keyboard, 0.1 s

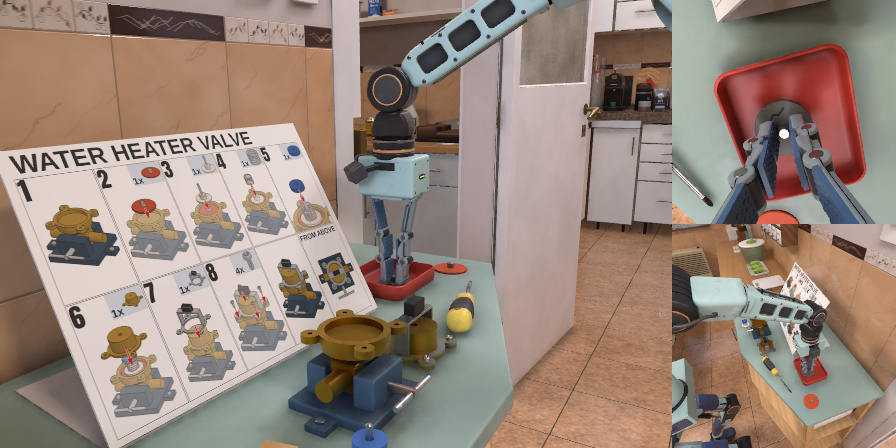R 86 287 887, 0 100 0, -83 0 56, 14. Base. Camera 1157, -1 23 97, 100 3 0

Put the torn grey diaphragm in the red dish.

> z8
